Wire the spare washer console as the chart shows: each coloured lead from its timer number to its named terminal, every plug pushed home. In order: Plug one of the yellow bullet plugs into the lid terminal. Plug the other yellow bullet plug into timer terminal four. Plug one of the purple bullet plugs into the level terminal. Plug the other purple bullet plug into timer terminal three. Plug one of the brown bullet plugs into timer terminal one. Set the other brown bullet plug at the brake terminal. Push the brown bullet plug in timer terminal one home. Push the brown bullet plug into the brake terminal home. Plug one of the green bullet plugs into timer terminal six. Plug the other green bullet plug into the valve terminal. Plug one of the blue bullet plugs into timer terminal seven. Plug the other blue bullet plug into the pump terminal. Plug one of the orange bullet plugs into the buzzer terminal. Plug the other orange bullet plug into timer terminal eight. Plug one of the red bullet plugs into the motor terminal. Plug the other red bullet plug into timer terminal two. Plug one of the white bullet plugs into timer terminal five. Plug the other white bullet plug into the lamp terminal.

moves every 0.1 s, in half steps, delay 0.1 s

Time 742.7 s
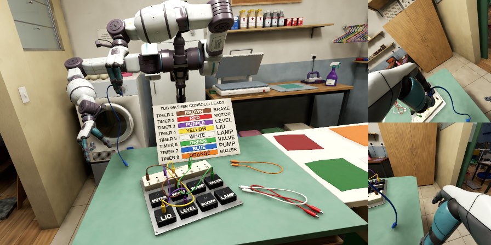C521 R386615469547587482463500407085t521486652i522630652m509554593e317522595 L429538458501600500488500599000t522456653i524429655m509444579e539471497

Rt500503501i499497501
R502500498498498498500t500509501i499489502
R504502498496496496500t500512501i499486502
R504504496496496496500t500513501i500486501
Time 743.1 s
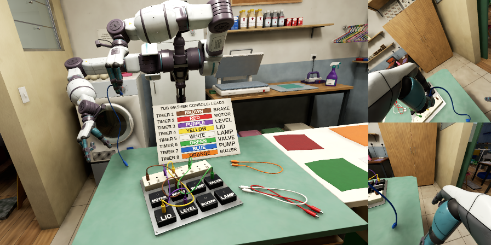C521 R386615468547586481463500407080t521490653i521626654m509554593e317522595 L429538458501600500488500599000t522456653i524429655m509444579e539471497

R506504496496494496500t500511500i500489500
R510504495494490494500t500511500i500489500
R512508493493488490500t500511500i500489500
R513510491491486487500t500511500i500489500
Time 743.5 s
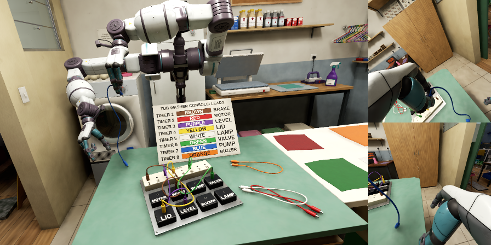C521 R388616467552583481469498405053t521507653i521606655m509554593e317522593 L429538458501600500488500599000t522456653i524429655m509444579e539471497

R515510491491484485500t500511500i500490500
R517510491491484483500t500510500i501490500
R517510489491484483500t500509500i501489500
R515510491491486485500t500509500i501489500
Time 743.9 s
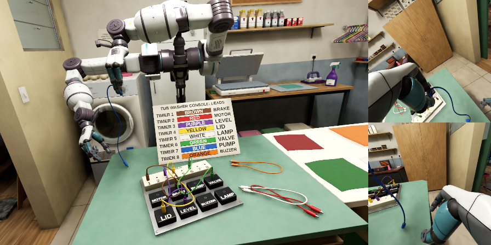C521 R392617466562577482479494402035t521519653i521595655m509554593e317523589 L429538458501600500488500599000t522456653i524429655m509444579e539471497

R513508491493488488500t500509500i500495500
R510506493495488490500t500499500i500499500
R514510493495486488500t501502499i501495499m500500499
R521512491495484484500t500501500i500498500m500500501
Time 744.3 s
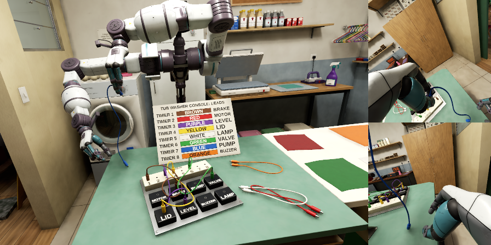C521 R395619464570570485488491401022t521528653i522586655m509554593e318523583 L429538458501600500488500599000t522456653i524429655m509444579e539471497

R525514489493482484500t500505500m500500501
R529518490493482482500m500500501
R528518492495484482500i500496499m500500499
R526516493495486486500i500500499m500500499
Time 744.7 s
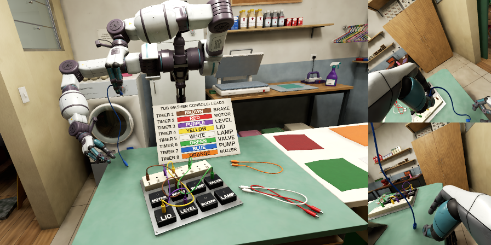C521 R402622462581558493501486401018t522531653i523584655m509554593e320527571 L429538458501600500488500599000t522456653i524429655m509444579e539471497

R524514495497490488500t500501500i500501500
R524514499498492492500e507522478
R522512501498494494500e505518486
R520512503498496496500
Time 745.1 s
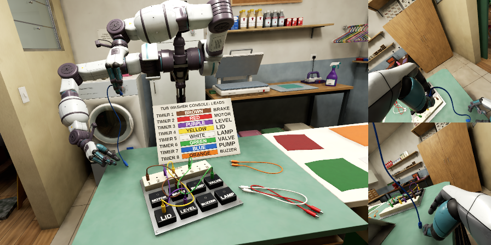C521 R406624461585552497507484402018t522531653i523584654m509554592e321531566 L429538458501600500488500599000t522456653i524429655m509444579e539471497

R518508499498498496500
R514508501
R512506503
R508506504
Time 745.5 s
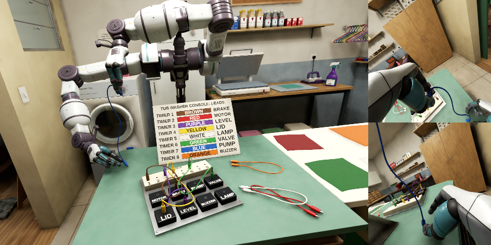C521 R410626462587550499508482402018t522531653i523585655m509554592e322533563 L429538458501600500488500599000t522456653i524429655m509444579e539471497

R508506504
hold
R504500500
R504502500
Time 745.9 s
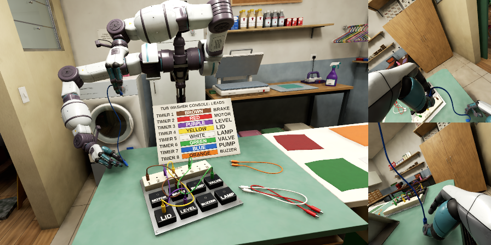C521 R412627462587550498508483402018t522531653i523585655m509554592e322534563 L429538458501600500488500599000t522456653i524429655m509444579e539471497

hold
hold
hold
R506500502498500500500t500503500i500497500
R514502505t500505500i500496500
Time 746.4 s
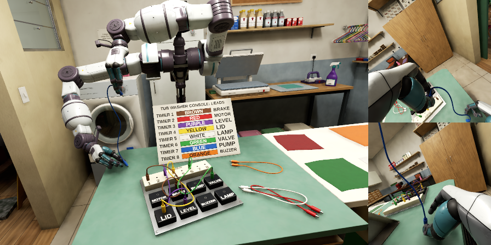C521 R412628462587550498508483402018t522531653i523585655m509554592e322534563 L429538458501600500488500599000t522456653i524429655m509444579e539471497

R516502505498500500500
R514502505496500500500t500504500i501496500m500500501
R510502503t500504500i501496500
R504500500t499504500i500496500
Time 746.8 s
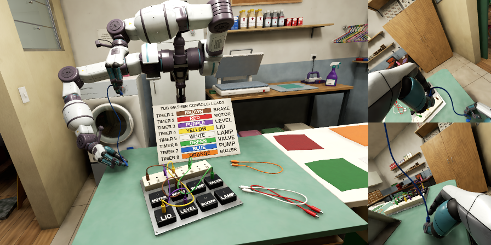C521 R416628463587550497508480402010t522537653i523580655m509554593e323535562 L429538458501600500488500599000t522456653i524429655m509444579e539471497

Rt499504500i500496500
Rt500504500i500496500
Rt500504500i500496500
Rt500504500i500496500 Lt502482494i503520492
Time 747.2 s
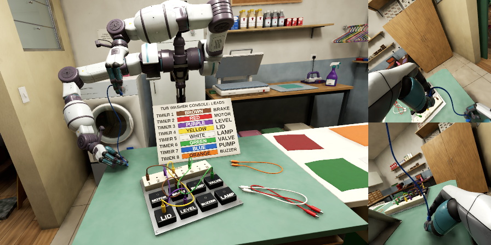C521 R416628463587550497508480402003t521541653i524575655m509554593e323535562 L429538458501600500488500599000t522456653i524429655m509444579e539471497

Rt500505500i501495500
Rt501506498i501494498m500500498
Rt501513495i502487495m500499496
Rt502520492i503481492
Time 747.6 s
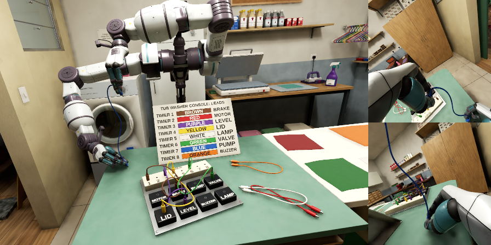C521 R416628463587550497508480402000t521544654i524573655m509554593e323535562 L429538458501600500488500599000t521456653i524429655m509444579e539471497

Rt502519493m500500496
Rt502519493m500500496
Rm500500496
Rm500500496
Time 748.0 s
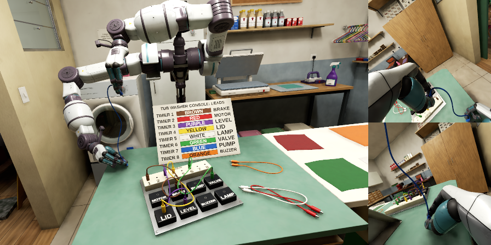C521 R416628463587550497508480402000t521545653i524572654m509554588e323535562 L429538458501600500488500599000t521456653i524429655m509444579e539471497

hold
Rt503519494i503481493m500500496
hold
Rm500500496
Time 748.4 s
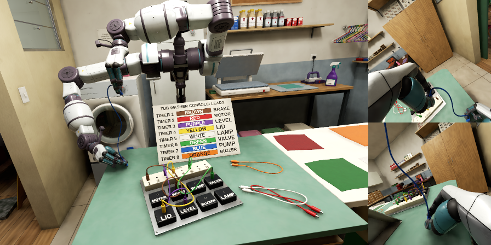C521 R416628463587550497508480402000t521545653i524572654m509554583e323535562 L429538458501600500488500599000t521456653i524429655m509444579e539471497

hold
R500498500500502502500m500501498 L504502500
R500494500502504502500 L516508497500500502500e523530487
R500488500506506504500 L534518494500500506500e549552479
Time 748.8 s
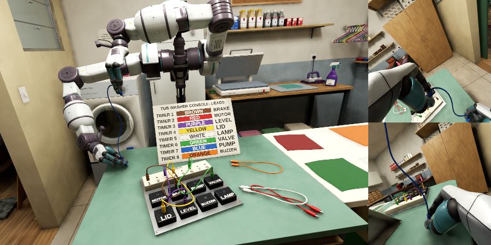C521 R416628463586550496508480402000t521545653i524572654m509555579e322534563 L429538458501600500488501599000t521456653i524429655m509444579e541474496

R502478500507510510500 L563534487499500512500
R504462502509512515500 L585548485499500516500
R504434500509514519500 L599548483497502518500e626542503
R504430502509514519500 L595550485499500516500
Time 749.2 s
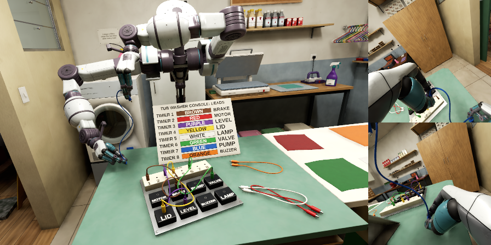C521 R416623463583556494502485401000t521545653i524572654m509555579e321531568 L440545455494600499488500599000t521456653i524429655m509444579e556482494

R504446502505508512500 L565536491499500512500
R502468500504504506500 L532522494500500506500t504482494
R500476496502502504500 L518516493500500504500
R498478496500502504500 L516514493
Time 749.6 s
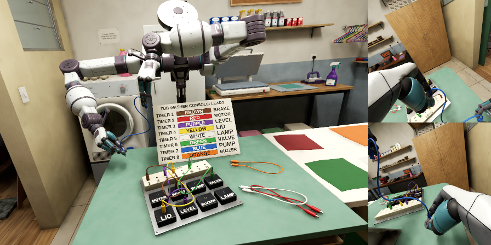C521 R417612463576564491496490401000t521545653i524572654m509555579e319525575 L455552453484599498489501599000t521456653i524429655m509444579e574490495

R504476498500502504500 L522512495500500504500
R506474498502502504500 L526510497500500504500
R506474498502502506500e500484502 L526514497500500504500e532508508
R504474498e498484502 L522514497500500504500
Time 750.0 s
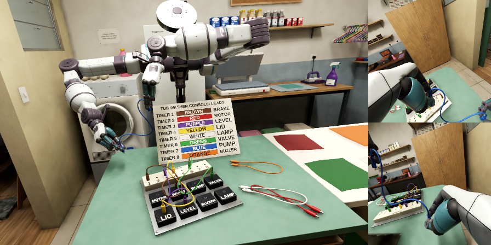C521 R417606462574567489494491401000t521545653i524572654m509555579e319522577 L460556452481598498489500599000t521456653i524429655m509444579e582493497

R504468494504500506500e498484502 L526518493500500506500
R517446479505500512500 L555536489499500510500
R538422464505498518500 L583552484497500516500
R557424451505492518500 L599566483497500518500e612568544
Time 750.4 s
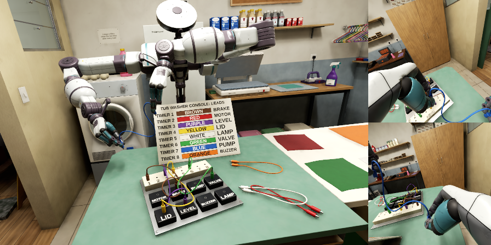C521 R418599460570571491494492400000t521545653i524572654m509555579e319520577 L466560451477597497489500599000t521456653i524429655m509444579e590497499

R567434438503486512500 L603568482499500518500e609566554
R572452428502482504500e525574413 L595574481499500518500e603570560
R572468420500482502500e535582404 L587578483497500518500e593570563
R576488420502486504500 L583588484499500516500e583572563
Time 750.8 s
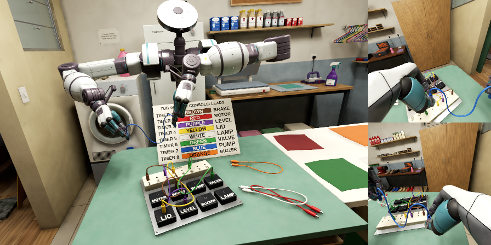C521 R433584446563577500506495400000t521545653i524572654m509555579e324535558 L489577447463593496489500599000t521456653i524429655m509444579e618516513

R581486416500492508500 L579588484497500516500e569568562
R578496424501498516500 L569598488497500514500e551568553
R572496432503500520500 L553602491499500510500e534566540
R553500449503502518500 L530596496500500506500e515560523
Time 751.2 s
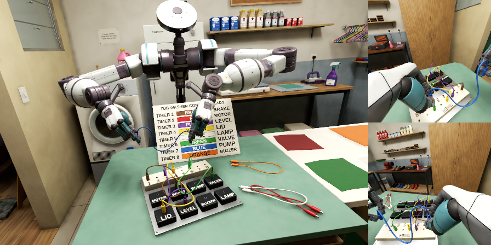C521 R450582430557582505512498401000t521545653i524572654m509555579e337547534 L504596444453588495489500599000t521456653i524429655m509444579e629530524

R532500468501502512500 L508582498e502550508
R513500485500502506500 L498558500
L498538502
R498498502 L500520500
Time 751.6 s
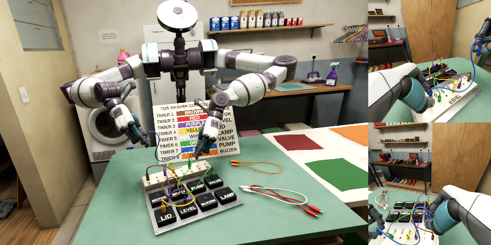C521 R456583423550586506511501401000t521545653i524572654m509555579e342549527 L506612443452587495489500599000t521456653i524429655m509444579e629538525

L500512502
L500506500
hold
hold
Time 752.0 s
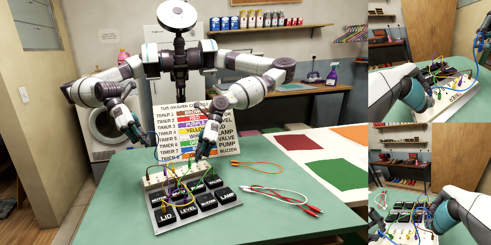C521 R456582424550586506511500401000t521545653i524572654m509555579e342549527 L506614443452587494489500599000t521456653i524429655m509444579e629540525

Rt504519493m500501500
hold
hold
hold
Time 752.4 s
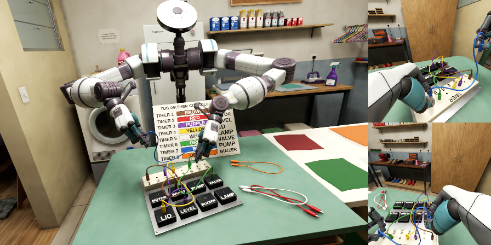C521 R456582424550586506511500401000t522545653i524572654m509556579e342549527 L506614443452587494489500599000t521456653i524429655m509444579e628540525

Lt505481494
hold
hold
hold
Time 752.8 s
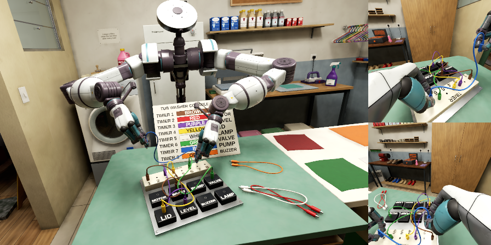C521 R456582423550586506511500401000t522545653i524572655m509556579e342549527 L506614443452587494489500599000t522456653i524429655m509444579e628540525

L500508502498500498500
L502514502496500498500
L500514502
L500510500
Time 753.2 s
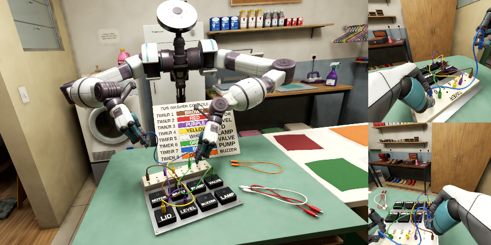C521 R456583424550586506511500401000t522545653i524572655m509556579e342549527 L506616444453588493489502599000t522456653i524429655m509444579e628541525

L500512500
L500516500
hold
hold
